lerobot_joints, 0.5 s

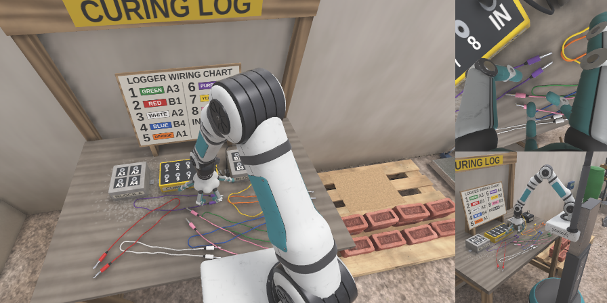R joints -22 37 117 0 26 -159, 481 174 78, 0 0 -100, -100 -2 0, 57, tips 0 -37 138, 113 -37 129, 21 29 138, -21 29 138, -113 -37 129. Torso joints 804. Base. Camera 19 174 896, 63 -12 -76, -18 -98 0
{"j1.pos": -22.3, "j2.pos": 37.3, "j3.pos": 117.2, "j4.pos": 0.1, "j5.pos": 25.6, "j6.pos": -158.8, "grip.pos": 36, "thumb_x.pos": 0.0, "thumb_y.pos": -36.7, "thumb_z.pos": 138.3, "index_x.pos": 113.0, "index_y.pos": -36.7, "index_z.pos": 128.7, "middle_x.pos": 21.4, "middle_y.pos": 29.2, "middle_z.pos": 137.8, "ring_x.pos": -21.3, "ring_y.pos": 29.4, "ring_z.pos": 137.7, "little_x.pos": -112.7, "little_y.pos": -36.6, "little_z.pos": 129.0, "t1.pos": 804.1, "forward.pos": 0.0, "left.pos": 0.0, "turn_left.pos": 0.0}

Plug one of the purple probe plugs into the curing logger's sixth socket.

{"j1.pos": -24.5, "j2.pos": 45.3, "j3.pos": 115.8, "j4.pos": 1.0, "j5.pos": 18.9, "j6.pos": -149.3, "grip.pos": 20, "thumb_x.pos": 0.0, "thumb_y.pos": -23.9, "thumb_z.pos": 132.8, "index_x.pos": 112.3, "index_y.pos": -36.4, "index_z.pos": 129.3, "middle_x.pos": 14.1, "middle_y.pos": 19.9, "middle_z.pos": 132.6, "ring_x.pos": -14.0, "ring_y.pos": 19.8, "ring_z.pos": 132.4, "little_x.pos": -112.6, "little_y.pos": -36.2, "little_z.pos": 129.4, "t1.pos": 804.2, "forward.pos": 0.0, "left.pos": 0.1, "turn_left.pos": 0.0}
